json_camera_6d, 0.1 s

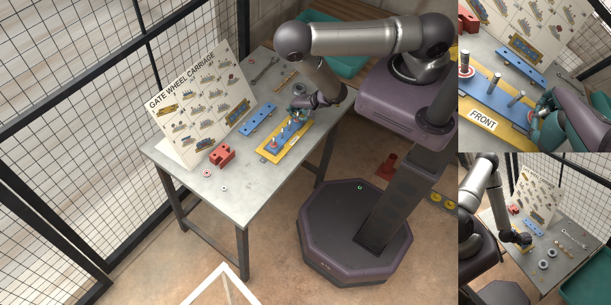R 268 -129 1379, 4 58 81, -76 -51 40, 0, tips 17 36 104, 19 57 105, 7 43 70, -10 41 61, -21 40 55. Base. Camera 1883, -6 -58 -81
{"arm": {"position": [0.268, -0.129, 1.379], "rotation": [-0.648, 0.636, -0.419, -0.761, -0.509, 0.403], "gripper": 0.000, "thumb": [0.017, 0.036, 0.104], "index": [0.019, 0.057, 0.105], "middle": [0.007, 0.043, 0.070], "ring": [-0.010, 0.041, 0.061], "little": [-0.021, 0.040, 0.055]}, "base": [0.000, 0.000, 0.000]}

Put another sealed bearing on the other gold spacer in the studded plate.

{"arm": {"position": [0.268, -0.127, 1.383], "rotation": [-0.647, 0.638, -0.417, -0.761, -0.507, 0.405], "gripper": 0.000, "thumb": [0.018, 0.039, 0.104], "index": [0.019, 0.057, 0.106], "middle": [0.007, 0.043, 0.068], "ring": [-0.010, 0.041, 0.059], "little": [-0.021, 0.040, 0.054]}, "base": [0.000, 0.000, 0.000]}
